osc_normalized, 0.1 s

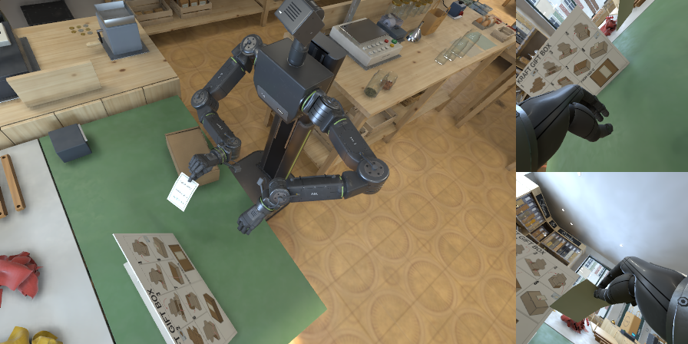R 602 116 232, 88 11 -45, 46 1 89, 0, tips 13 38 104, 14 46 105, 5 38 53, -9 36 47, -18 35 43. L 520 326 132, 0 0 -100, -100 8 0, 12, tips 13 -27 104, 18 -51 106, 3 -52 106, -11 -52 102, -23 -54 92. Base. Camera 821 521 1036, -45 -31 -84, -75 64 16

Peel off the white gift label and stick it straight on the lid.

[0.000, -0.003, 0.000, 0.000, 0.000, 0.000, 1.00, 0.000, 0.000, 0.000, 0.000, 0.000, 0.000, 0.000, 0.000, 0.000, 0.000, 0.000, 0.000, 0.000, 0.000, 0.000, 0.000, 0.000, 0.000, 0.000, 0.000, 0.000, 0.70, 0.000, 0.000, 0.000, 0.000, 0.000, 0.000, 0.000, 0.000, 0.000, 0.000, 0.000, 0.000, 0.000, 0.000, 0.000, 0.000, 0.000, 0.000]
